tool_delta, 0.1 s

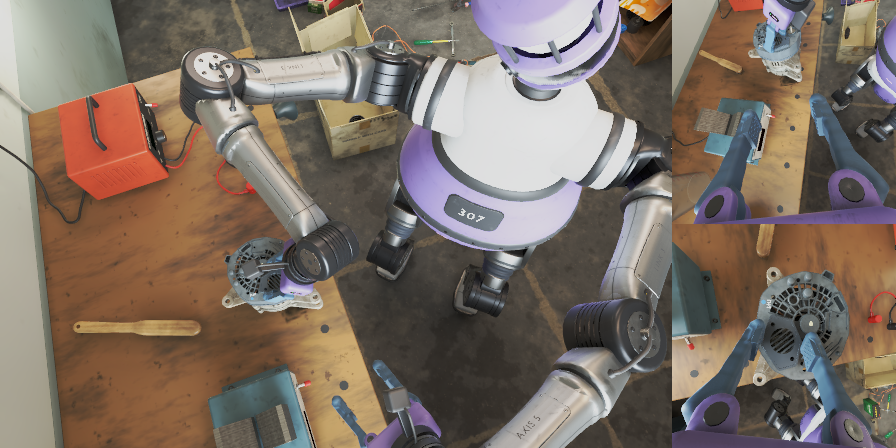R -151 800 214, -52 85 3, 5 0 100, 46. L 3 700 23, -48 65 59, 78 -1 63, 61. Camera 977, -5 93 37, 100 5 0

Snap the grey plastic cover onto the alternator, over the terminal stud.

R502500499500500500490 L501500500
